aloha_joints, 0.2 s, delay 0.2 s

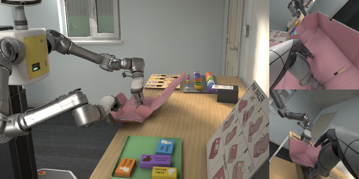R joints 18 44 -4 100 117 -63 -62, 604 -236 913, 22 68 -70, 21 67 72, 50, tips 11 5 134, 16 96 135, 7 47 80, -11 43 71. L joints 53 35 -50 97 73 -63 -33, 663 35 857, 19 -1 -98, -3 100 -2, 59, tips 10 3 134, 14 -96 138, 7 -48 68, -11 -47 60. Torso joints 694. Base. Camera 924 -1342 1347, -19 94 -28, 98 19 -3
[0.921, 0.614, -0.873, 1.695, 1.278, -1.095, -0.572, 0.57, 0.010, 0.003, 0.134, 0.014, -0.096, 0.138, 0.007, -0.048, 0.068, -0.011, -0.047, 0.060, 0.322, 0.774, -0.064, 1.737, 2.050, -1.093, -1.075, 0.49, 0.011, 0.005, 0.134, 0.016, 0.096, 0.135, 0.007, 0.047, 0.080, -0.011, 0.043, 0.071, 0.694, 0.000, 0.000, 0.000]

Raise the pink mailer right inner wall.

[0.907, 0.605, -0.883, 1.670, 1.280, -1.084, -0.590, 0.43, 0.010, -0.016, 0.136, 0.016, -0.088, 0.139, 0.007, -0.048, 0.068, -0.011, -0.046, 0.061, 0.447, 0.781, -0.119, 1.790, 1.986, -1.021, -0.906, 0.48, 0.011, 0.006, 0.134, 0.016, 0.096, 0.135, 0.007, 0.047, 0.081, -0.010, 0.043, 0.072, 0.693, 0.000, 0.000, 0.000]
